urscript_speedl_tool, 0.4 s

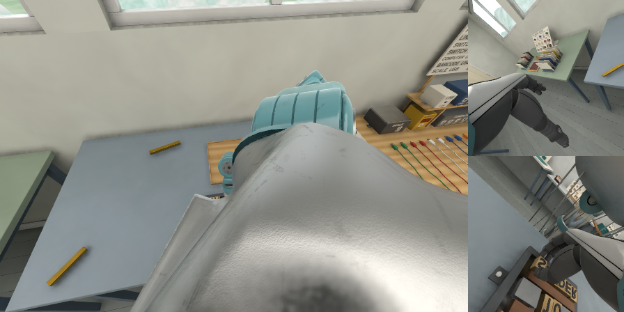R 22 643 236, 0 100 0, 17 0 -99, 23, tips 15 28 124, 24 66 125, 7 66 125. L -468 306 -235, 0 100 0, 94 0 -34, 96, tips 15 12 123, 21 -106 124, 4 -106 125. Base. Head -70 51. Camera 685, 0 77 63, 100 0 0

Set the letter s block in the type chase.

speedl(in_tool([-0.007, 0.002, 0.009, 0.00, 0.00, 0.00]), a=5) # right
rq_move(195) # right
set_thumb([-0.002, -0.035, 0.008]) # right
set_index([0.002, 0.016, 0.003]) # right
set_middle([0.001, 0.021, 0.007]) # right
speedl(in_tool([0.000, 0.000, 0.000, 0.00, 0.00, 0.00]), a=5) # left
rq_move(0) # left
set_thumb([0.000, 0.000, 0.000]) # left
set_index([0.000, 0.000, 0.000]) # left
set_middle([0.000, 0.000, 0.000]) # left
set_base([0.000, 0.000, 0.000])
set_head([0.00, 0.00])
